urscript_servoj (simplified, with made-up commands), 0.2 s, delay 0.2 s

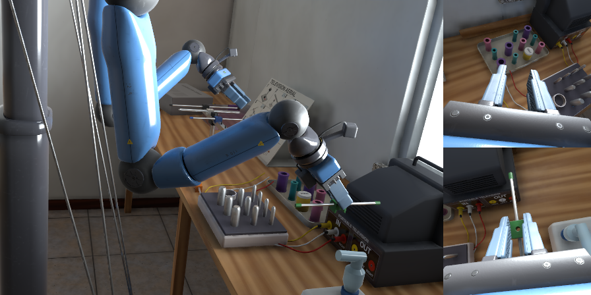R joints 29 2 125 19 -88 157, 516 -381 231, 68 0 -74, -1 -100 -1, 21. L joints 20 -2 132 42 -91 141, 504 206 286, 67 -47 -58, -58 -82 0, 34. Torso joints 736. Base. Camera -40 -1158 610, 32 89 -31, 95 -30 12
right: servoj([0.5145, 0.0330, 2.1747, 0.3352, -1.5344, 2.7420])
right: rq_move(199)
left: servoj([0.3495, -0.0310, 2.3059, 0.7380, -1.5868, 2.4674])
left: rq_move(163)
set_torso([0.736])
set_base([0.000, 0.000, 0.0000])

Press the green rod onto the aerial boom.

right: servoj([0.5123, 0.0325, 2.1759, 0.3329, -1.5340, 2.7431])
right: rq_move(254)
left: servoj([0.3515, -0.0304, 2.3044, 0.7400, -1.5872, 2.4661])
set_base([-0.008, 0.059, 0.0002])
